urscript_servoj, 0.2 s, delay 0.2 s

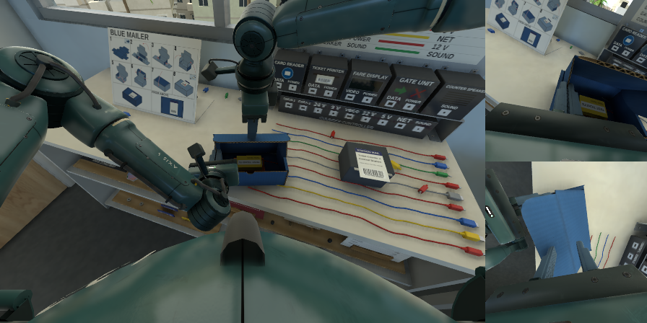R joints 116 15 -112 96 104 -72 -16, 470 -21 959, 18 0 -98, 98 1 18, 40. L joints 94 13 -132 124 11 -101 138, 461 71 866, 94 5 -33, 7 -100 6, 2. Torso joints 334. Base. Head 0 50. Camera 106 0 1257, 64 0 -77, 0 -100 0
servoj([2.0226, 0.2701, -1.9479, 1.6723, 1.8134, -1.2510, -0.2713]) # right
rq_move(163) # right
servoj([1.6376, 0.2217, -2.3027, 2.1557, 0.1961, -1.7574, 2.4039]) # left
rq_move(251) # left
set_torso([0.334])
set_base([0.000, 0.000, 0.0000])
set_head([0.0000, 0.8715])

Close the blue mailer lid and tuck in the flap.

servoj([2.0439, 0.2601, -2.0367, 1.8138, 1.6247, -1.1228, -0.0796]) # right
servoj([1.6397, 0.2237, -2.2979, 2.1563, 0.2004, -1.7551, 2.4021]) # left
rq_move(255) # left
set_base([0.000, 0.000, 0.0001])
